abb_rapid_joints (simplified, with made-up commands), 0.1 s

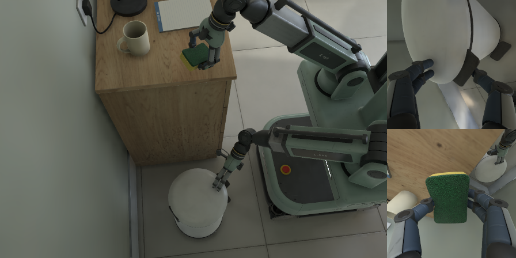R joints -1 129 148 0 -107 -119, 585 -158 889, 37 1 -93, -47 86 -18, 48, tips 0 -34 146, 12 31 146, -12 31 147. L joints -27 62 35 -48 -59 98, 520 105 367, 46 48 -75, -51 -55 -66, 68, tips 0 43 146, 12 -42 147, -12 -42 147. Torso joints 252. Camera 656 497 1735, -3 -43 -90, -99 11 -2
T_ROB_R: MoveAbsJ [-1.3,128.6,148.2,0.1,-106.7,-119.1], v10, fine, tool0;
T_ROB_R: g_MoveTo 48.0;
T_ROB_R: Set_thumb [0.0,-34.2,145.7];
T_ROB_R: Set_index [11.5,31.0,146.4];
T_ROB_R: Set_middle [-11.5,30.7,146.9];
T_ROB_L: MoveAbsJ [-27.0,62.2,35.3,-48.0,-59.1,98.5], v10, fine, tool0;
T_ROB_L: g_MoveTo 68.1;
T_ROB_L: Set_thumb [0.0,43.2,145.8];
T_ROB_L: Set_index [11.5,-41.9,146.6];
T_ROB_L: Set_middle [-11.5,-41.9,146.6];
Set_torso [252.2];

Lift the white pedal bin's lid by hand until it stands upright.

T_ROB_R: g_MoveTo 32.4;
T_ROB_R: Set_thumb [0.0,-28.0,144.8];
T_ROB_R: Set_index [11.5,26.9,145.7];
T_ROB_R: Set_middle [-11.5,25.8,146.0];
T_ROB_L: MoveAbsJ [-25.6,65.7,28.0,-44.6,-60.5,91.5], v300, fine, tool0;
T_ROB_L: g_MoveTo 59.3;
T_ROB_L: Set_thumb [0.0,39.3,145.8];
T_ROB_L: Set_index [11.5,-38.4,146.7];
T_ROB_L: Set_middle [-11.5,-38.4,146.7];
